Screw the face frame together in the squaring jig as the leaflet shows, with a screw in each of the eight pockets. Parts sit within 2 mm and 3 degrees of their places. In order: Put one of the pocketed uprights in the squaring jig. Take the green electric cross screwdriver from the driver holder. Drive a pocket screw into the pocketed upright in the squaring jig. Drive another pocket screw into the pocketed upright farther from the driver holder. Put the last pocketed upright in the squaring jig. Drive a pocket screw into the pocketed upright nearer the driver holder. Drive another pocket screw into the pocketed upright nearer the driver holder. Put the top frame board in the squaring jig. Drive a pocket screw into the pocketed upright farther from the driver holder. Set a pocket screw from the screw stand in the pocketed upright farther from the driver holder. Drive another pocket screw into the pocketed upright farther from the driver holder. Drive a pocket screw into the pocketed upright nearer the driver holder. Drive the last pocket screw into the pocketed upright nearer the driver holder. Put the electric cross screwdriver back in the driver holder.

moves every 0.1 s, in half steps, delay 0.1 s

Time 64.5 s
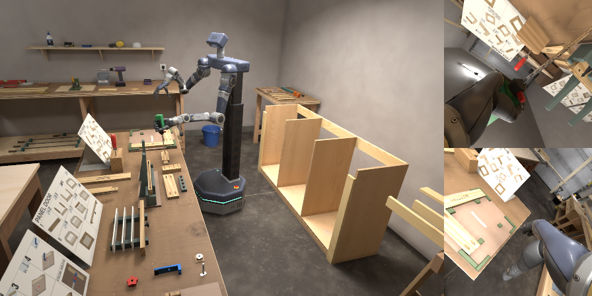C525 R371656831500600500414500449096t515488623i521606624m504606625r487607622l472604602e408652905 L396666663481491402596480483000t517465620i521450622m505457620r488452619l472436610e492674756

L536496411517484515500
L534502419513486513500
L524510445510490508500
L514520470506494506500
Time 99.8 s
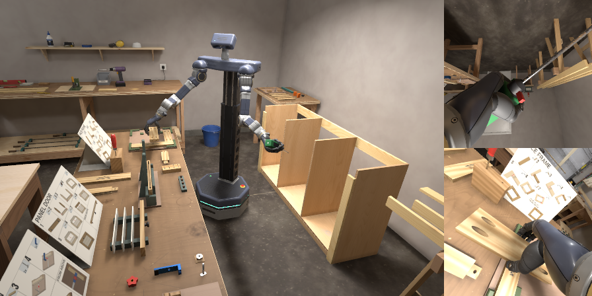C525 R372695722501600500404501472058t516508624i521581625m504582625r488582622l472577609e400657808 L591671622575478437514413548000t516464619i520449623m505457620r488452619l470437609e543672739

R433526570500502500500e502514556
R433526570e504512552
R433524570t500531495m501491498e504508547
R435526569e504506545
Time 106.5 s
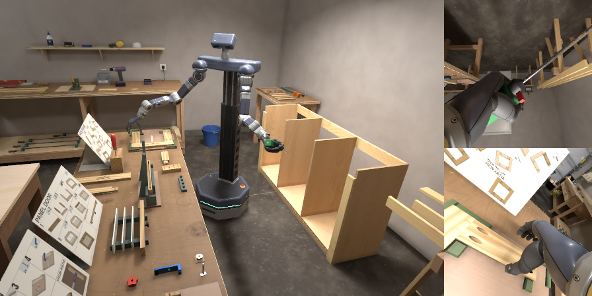C525 R325711767500600500404500473076t515501625i521592625m504592626r487593622l473591608e399659836 L591671622575478437514413548000t516464619i520449623m505457620r488452619l470437609e543672739

R473432491495500510500
R469416489494500513500e476474499
R468412487492502514500e474472500
R466410488492502514500e473470495 Ll503502500
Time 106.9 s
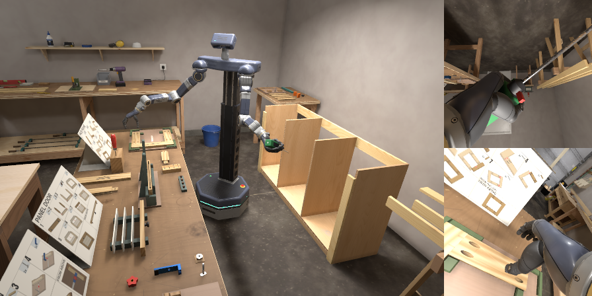C525 R319697764493600497404492473076t515501625i521592625m504592626r487593622l473591608e396655836 L591671623575478437514413548000t516464619i520449623m505457620r488452619l470437609e543672739

R466410488493500516500e476470492
R465410486493500516500e477468491
R465412486492502514500e476468489
R466412488492502514500e476466489 Ll500501500
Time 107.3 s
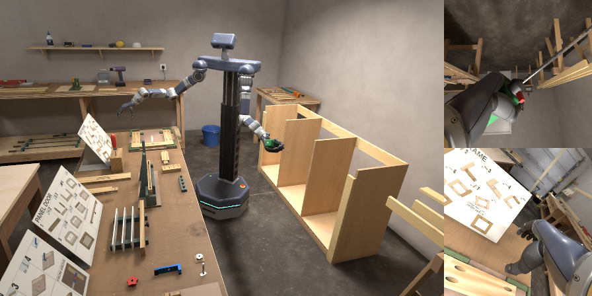C525 R311677761481598492405480474076t515501625i521592625m504592626r487593622l473591608e391649835 L591671622575477437514413548000t516464619i520450623m505457620r488452619l472437609e543672739

R466412488492502514500e478466488
R469416489492500514500e480466487
R473424491492500514500e483470487
R480444494495500510500
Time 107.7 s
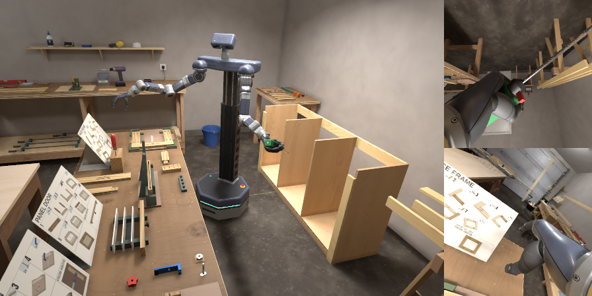C525 R303658757471595486408469477076t515501625i521592625m504592626r487593622l473591608e386641833 L591671622575478437514413548000t516464619i520450623m505457620r488452619l471437609e543672739

R488466496497500507500
R494482499
hold
hold
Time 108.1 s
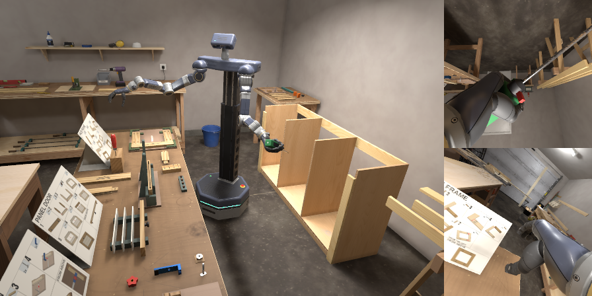C525 R299650756466593484410463478076t515501625i521592625m504592626r487593622l473591608e384638831 L591671623575478437514413548000t516464619i520450623m505457620r488452619l471437609e543672739

hold
hold
hold
R500500504
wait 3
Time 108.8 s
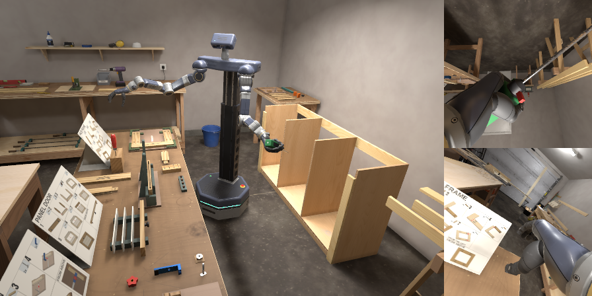C525 R299650756466593484410463478076t515501625i521592625m504592626r487593622l473591608e384638832 L591671623575478437514413548000t516464619i520450623m505457620r488452619l471437609e543672739

B502499497
B506496486
B512492472
B519487458
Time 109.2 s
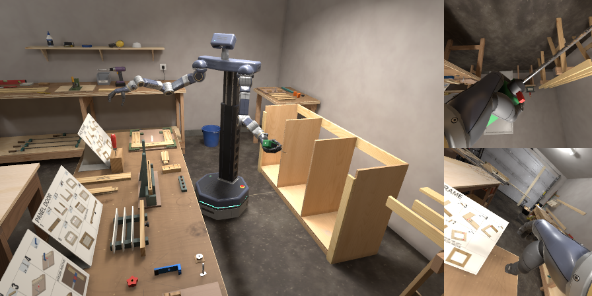C525 R297649761465593485409463480076t515501625i521592625m504592626r487593622l473591608e383638833 L584672619573478435516413547000t516464619i520450623m505457620r488452619l471437609e540672738

B524483447
B528480438
B530478432
B531477428
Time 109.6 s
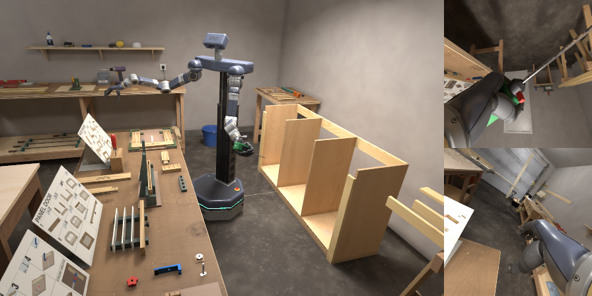C525 R276650792464593491407463496076t515501625i521592625m504592626r487593622l473591608e376638847 L536672603561478424523413544000t516464619i520450623m505457620r488452619l471437609e516672729

B531478428
B529479432
B527481439
B523484448
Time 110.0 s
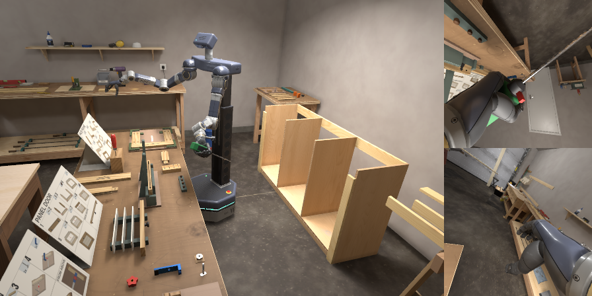C525 R261650836463593499408463516076t515501625i521592625m504592626r487593622l473591608e370638869 L474671597543478413532413538000t516464619i520450623m505457620r488452619l471437609e482672723

B518487459
B512491473
B505496488
hold
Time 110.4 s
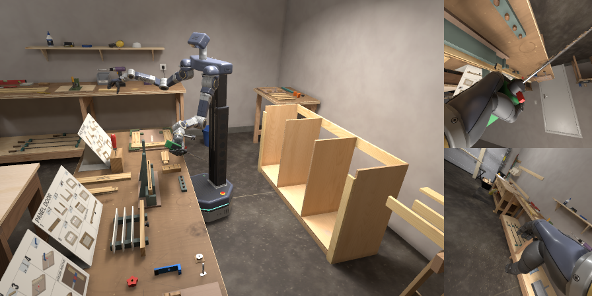C525 R256650860463593503411463526076t515501625i521592625m504592626r487593622l473591608e368638882 L442671599534477409535413535000t516464619i520450623m505457620r488452619l471437609e460672723

hold
hold
hold
hold
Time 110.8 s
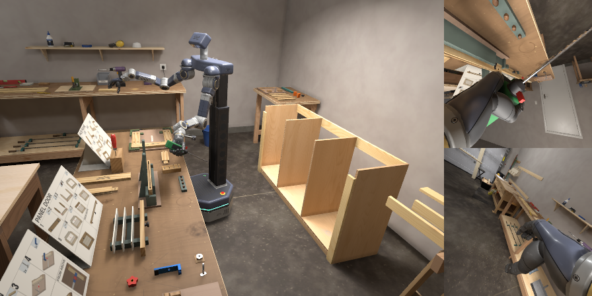C525 R258649859462593503411463526076t515501625i521592625m504592626r487593622l473591608e368638882 L444671598534478409536413534000t516464619i520450623m505457620r488452619l471437609e460672723

hold
hold
L506498501
hold
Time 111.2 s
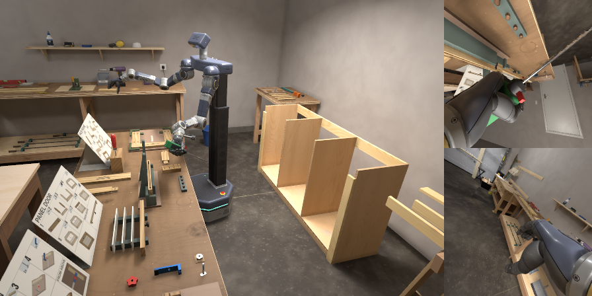C525 R257650859463593503411463526076t515501625i521592625m504592626r487593622l473591608e368638882 L443671598534477409536413534000t516464619i520450623m505457620r488452619l471437609e460672723

hold
R501506502e498506497 L501504502e498504497
R501518502e498518497 L501516502e498518497
R503534501e498534497 L501532502e499532498
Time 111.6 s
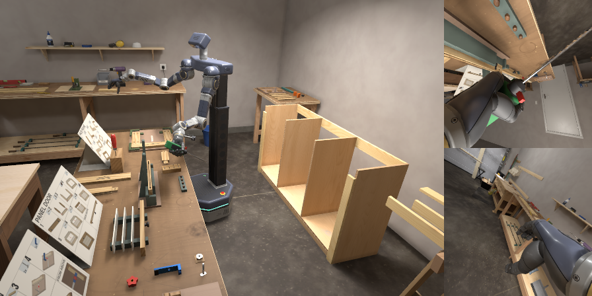C525 R257651859463593503411463526076t515501625i521592625m504592626r487593622l473591608e368639882 L443672598534478409536413534000t516464619i520450623m505457620r488452619l471437609e460673723

R503546501e499542498 L501546502e499540498
R503550501e501546497 L503550501e499542498
R504544502e498544497 L503544501e499540498
R503538501e498540497 L503538501e498538497
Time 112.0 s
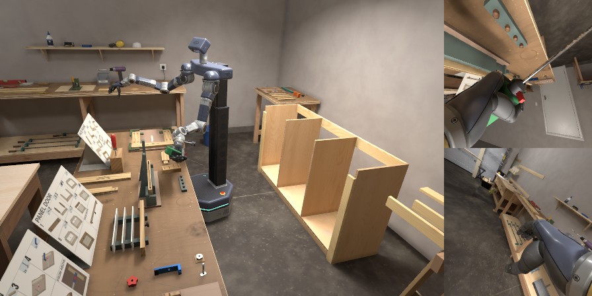C525 R257662859463593503411463526076t515501625i521592625m504592626r487593622l473591608e368647882 L443683598534478409536413534000t516464619i520450623m505457620r488452619l471437609e460681724

R501538502e496538498 L503536501e498538497
R501538502e496538498 L503536501e498540497
R503538501e497540499 L500536500e498540497
R503532501e497536499 L500530500e497540495
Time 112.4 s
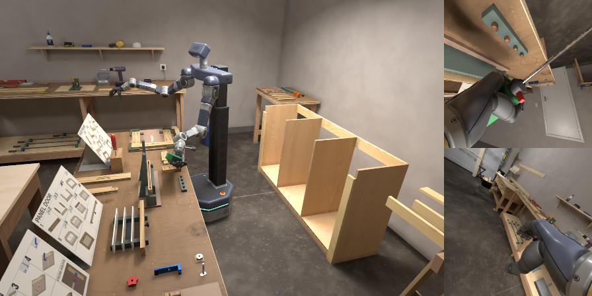C525 R257670859463593503411463526076t515501625i521592625m504592626r487593622l473591608e368657882 L443692598534478409536413534000t516464619i520450623m505457620r488452619l471437609e460690724

R504518502e494524499 L503516501e498528497
hold
hold
hold
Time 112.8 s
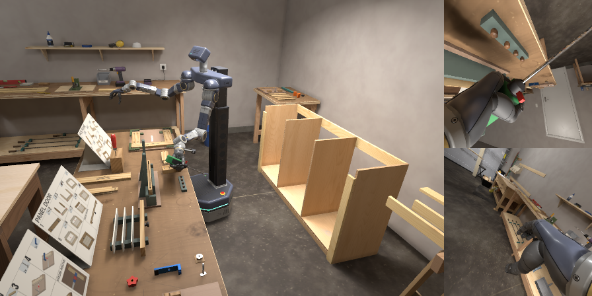C525 R257674859463593503411463526076t515501625i521592625m504592626r487593622l473591608e368662882 L443695598534477409536413535000t516464619i520450623m505457620r488452619l471437609e460696723

hold
R500500500
L496496505502502503500
L491488513501504509500
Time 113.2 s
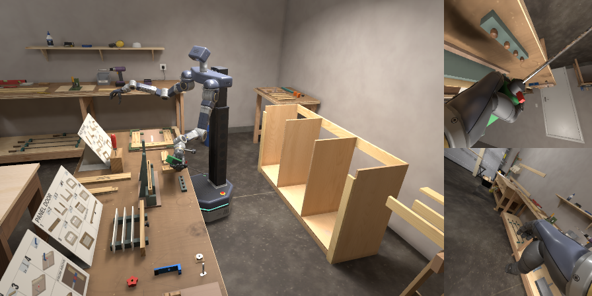C525 R257674859463593503411463526076t515501625i521592625m504592626r487593622l473591608e368662882 L443695598534478408536413534000t516464619i520450623m505457620r488452619l471437609e460696723

L482474523501506516500
L469462536500510523500
L461454546502514529500
L462452548502516534500
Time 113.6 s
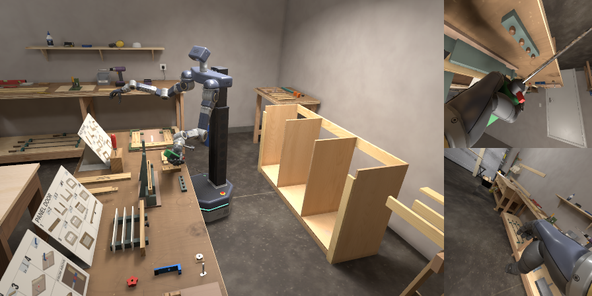C525 R257674859463593503411463526076t515501625i521592625m504592626r487593622l473591608e368662882 L437690604530482406550419531000t516464619i520450623m505457620r488452619l471437609e461697726

L463452547501514535500
L466454547501514535500
L468458546501516535500
L471458544501516535500
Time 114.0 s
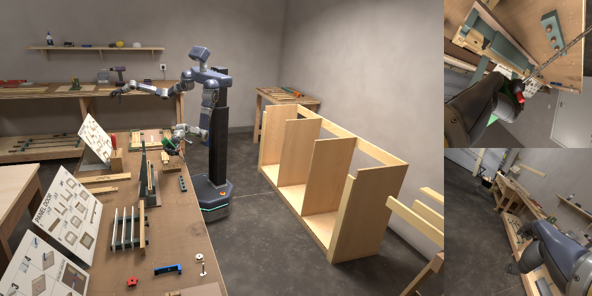C525 R257674859463593503411463526076t515501625i521592625m504592626r487593622l473591608e368662882 L429680615523490403572435524000t516464619i520450623m505457620r488452619l471437609e462700731

L474462542502516534500
L476464541502516534500
L478468540501514535500
L480470539501514535500
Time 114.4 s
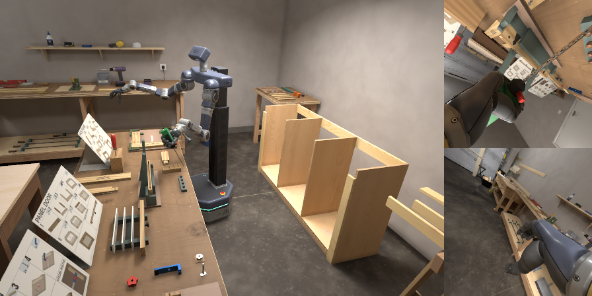C525 R257674859463593503411463526076t515501625i521592625m504592626r487593622l473591608e368662882 L422672624513495401589456514000t516464619i520450623m505457620r488452619l471437609e465701735

L481474538502516534500
L483478537502516534500
L484482531501514532500
L485488528502514529500
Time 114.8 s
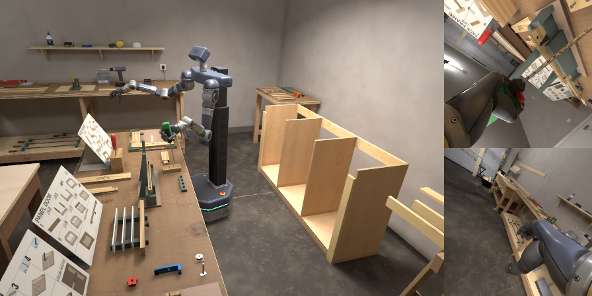C525 R257674859463593503411463526076t515501625i521592625m504592626r487593622l473591608e368662882 L417667632502498400598480503000t516464619i520450623m505457620r488452619l471437609e468703739

L489498521500510523500
L496508512500506514500
L500516504
L503518501
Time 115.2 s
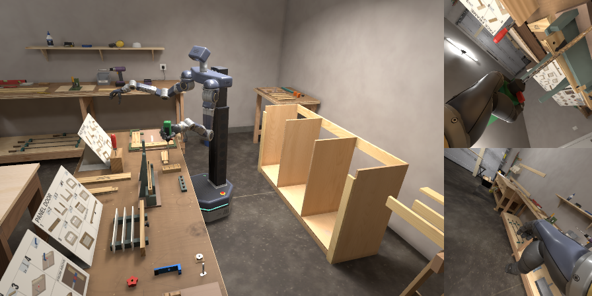C525 R257674859463593503411463526076t515501625i521592625m504592626r487593622l473591608e368662882 L414668636496498400600494496000t516464619i520450623m505457620r488452619l471437609e471704744

L503520501
L503520501
L503516501
L503512501
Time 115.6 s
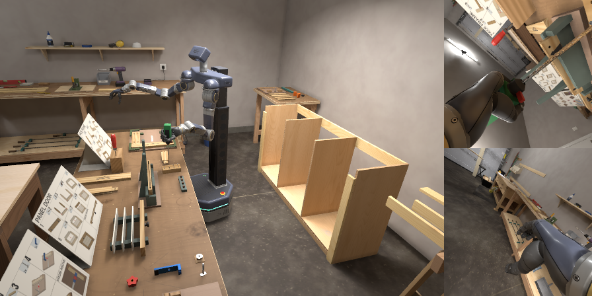C525 R257674859463593503411463526076t515501625i521592625m504592626r487593622l473591608e368662882 L414672636496497400600494496000t516464619i520450623m505457620r488452619l471437609e473704746

hold
hold
hold
L504500495
L506504491
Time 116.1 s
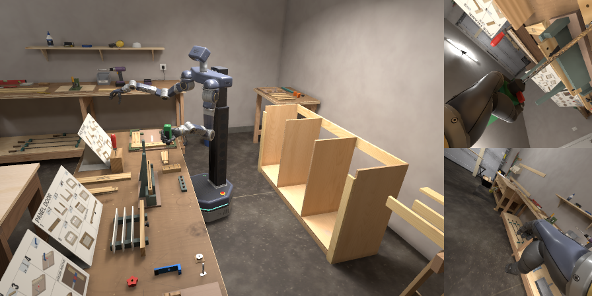C525 R257674859463593503411463526076t515501625i521592625m504592626r487593622l473591608e368662882 L414674636496497400600494496000t516464619i520450623m505457620r488452619l471437609e473705747

L510504489502500499500
L510504489
L506504491503500501500
L501504494
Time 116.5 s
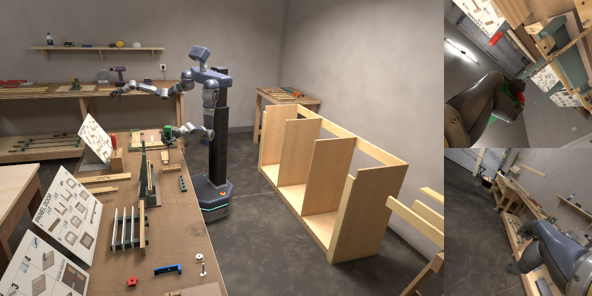C525 R257674859463593503411463526076t515501625i521592625m504592626r487593622l473591608e368662882 L415675634496498400600494496000t516464619i520450623m505457620r488452619l471437609e473704746

L500504496
L498504497
L499504498l501502500
L499506498
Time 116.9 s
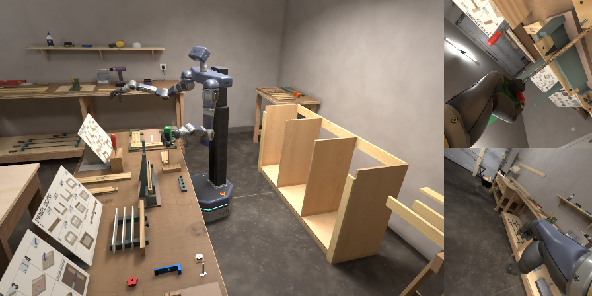C525 R257674859463593503411463526076t515501625i521592625m504592626r487593622l473591608e368662882 L415676633496498400600494496000t516464619i520450623m505457620r488452619l471437609e473704745

L501508497
L502510499
hold
Ll502503499
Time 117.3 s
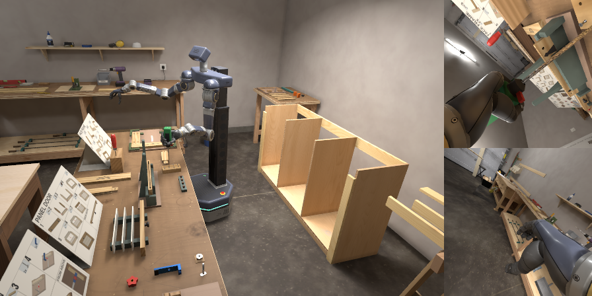C525 R257674859463593503411463526076t515501625i521592625m504592626r487593622l473591608e368662882 L414676633496499400600494496000t516464619i520450623m505457620r488452619l470437610e473704745

L500502500
L500496500
L502484499l501501500
L503470501
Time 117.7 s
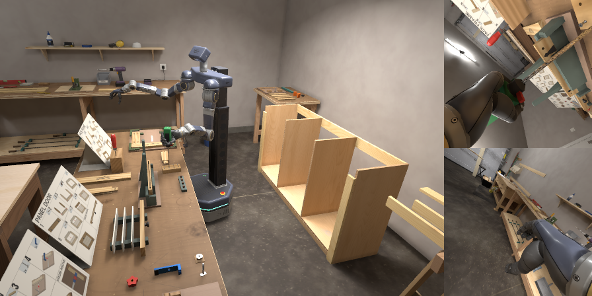C525 R257674859463593503411463526076t515501625i521592625m504592626r487593622l473591608e368662882 L414676633496499400600493496000t516464619i520450623m505457620r488452619l471439609e472704745

L503458501498500501500
L504458502
L504460500
L504466500
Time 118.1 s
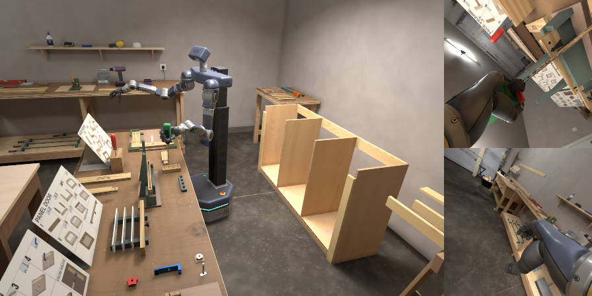C525 R257674859463593503411463526076t515501625i521592625m504592626r487593622l473591608e368662882 L414669633495498400600494496000t516464619i520450623m505457620r488452619l471438609e471704742

L503476501
L503484501
hold
hold
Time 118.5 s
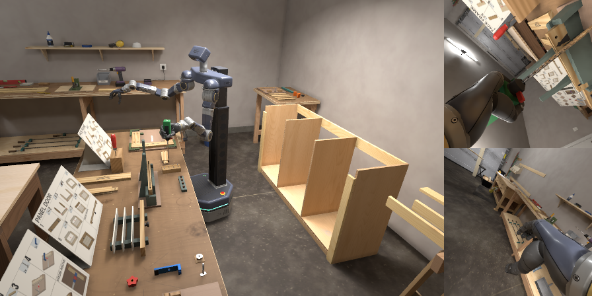C525 R257674859463593503411463526076t515501625i521592625m504592626r487593622l473591608e368662882 L414664633495498400600494496000t516464619i520450623m505457620r488452619l471438609e469703739

hold
L501502502
L502510503
L502520506
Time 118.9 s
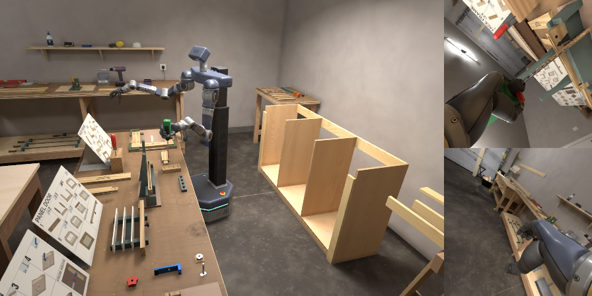C525 R257674859463593503411463526076t515501625i521592625m504592626r487593622l473591608e368662882 L414664633496498400600494496000t516464619i520450623m505457620r488452619l471438609e469703739

L503528508
L502532511
L502530511
L502522506
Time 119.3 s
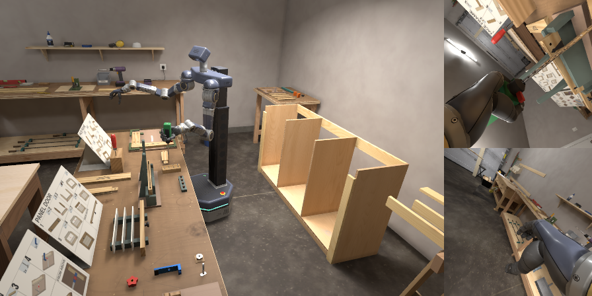C525 R257674859463593503411463526076t515501625i521592625m504592626r487593622l473591608e368662882 L414671635496498400600494496000t516464619i520450623m505457620r488452619l471438609e472704744

L502514503
hold
L503500501
hold
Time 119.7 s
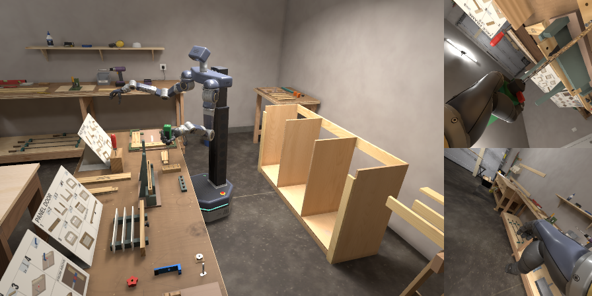C525 R257674859463593503411463526076t515501625i521592625m504592626r487593622l473591608e368662882 L414674635496498400600494496000t516464619i520450623m505457620r488452619l471438609e473704746

hold
L504500495
L504504491
L504504488
L504504488
L504504491
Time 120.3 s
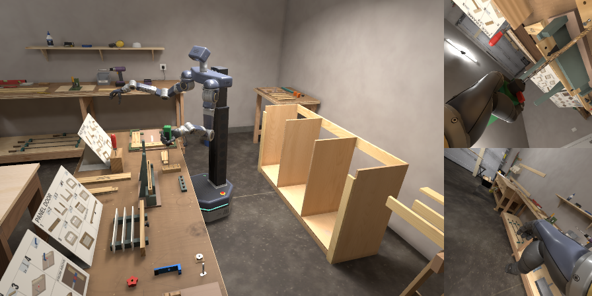C525 R257674859463593503411463526076t515501625i521592625m504592626r487593622l473591608e368662882 L414675634496498400600494496000t516464619i520450623m505457620r488452619l471438609e473704745

L501504494
L500506496
L497504495
L498506497
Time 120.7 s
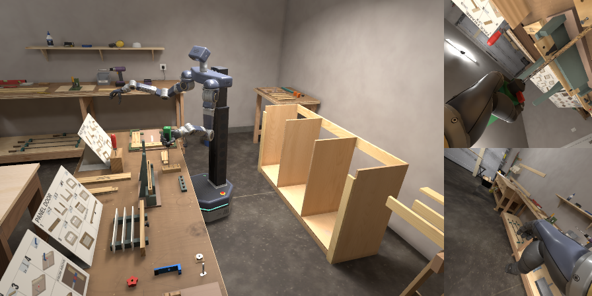C525 R257674859463593503411463526076t515501625i521592625m504592626r487593622l473591608e368662882 L414676632496498400600494496000t516464619i520450623m505457620r488452619l471438609e472704744

L499506498
L501504497
L502506499
hold
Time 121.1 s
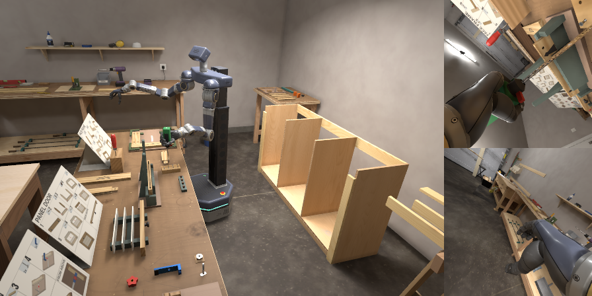C525 R257674859463593503411463526076t515501625i521592625m504592626r487593622l473591608e368662882 L413676632496499400600494496000t516464619i520450623m505457620r488452619l471438609e472704744

hold
L502502499
L500496500
L500484500
